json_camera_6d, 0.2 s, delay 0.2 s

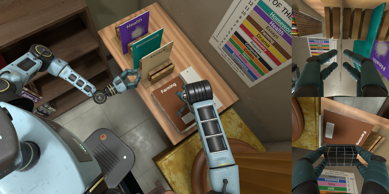R 189 9 729, 15 10 98, -75 -64 18, 67, tips 19 -41 132, 19 42 132, -19 42 132, -19 -41 132. L -46 -115 904, 83 -52 19, -55 -79 27, 13, tips 19 15 131, 19 -15 131, -19 -15 131, -19 14 131. Base. Camera 1724, 3 -31 -95
{"right": {"position": [0.189, 0.009, 0.729], "rotation": [-0.644, 0.765, 0.020, -0.750, -0.636, 0.181], "gripper": 0.067, "thumb": [0.019, -0.041, 0.132], "index": [0.019, 0.042, 0.132], "middle": [-0.019, 0.042, 0.132], "ring": [-0.019, -0.041, 0.132]}, "left": {"position": [-0.046, -0.115, 0.904], "rotation": [-0.011, 0.329, 0.944, -0.554, -0.788, 0.268], "gripper": 0.013, "thumb": [0.019, 0.015, 0.131], "index": [0.019, -0.015, 0.131], "middle": [-0.019, -0.015, 0.131], "ring": [-0.019, 0.014, 0.131]}, "base": [0.000, 0.000, 0.000]}

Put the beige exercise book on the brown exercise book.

{"right": {"position": [0.189, 0.010, 0.728], "rotation": [-0.644, 0.765, 0.019, -0.750, -0.636, 0.181], "gripper": 0.052, "thumb": [0.019, -0.023, 0.130], "index": [0.018, 0.010, 0.126], "middle": [-0.019, 0.010, 0.127], "ring": [-0.018, -0.010, 0.126]}, "left": {"position": [-0.024, -0.129, 0.909], "rotation": [-0.010, 0.330, 0.944, -0.582, -0.769, 0.263], "gripper": 0.013, "thumb": [0.019, 0.015, 0.131], "index": [0.019, -0.015, 0.131], "middle": [-0.019, -0.015, 0.131], "ring": [-0.019, 0.015, 0.131]}, "base": [0.000, 0.000, 0.000]}
